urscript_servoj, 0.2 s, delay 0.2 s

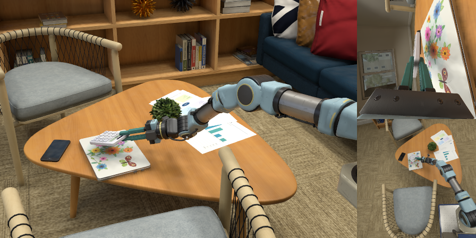R joints 72 88 9 47 111 43 133, 626 -871 89, 87 -44 -24, -17 19 -97, 12. Torso joints 359. Camera 854 449 863, -28 -84 -47, -95 32 0
servoj([1.2522, 1.5444, 0.1600, 0.8148, 1.9377, 0.7522, 2.3239])
rq_move(217)
set_torso([0.359])

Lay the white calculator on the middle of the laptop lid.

servoj([1.2450, 1.5675, 0.1461, 0.7882, 1.9008, 0.7157, 2.4007])
rq_move(255)
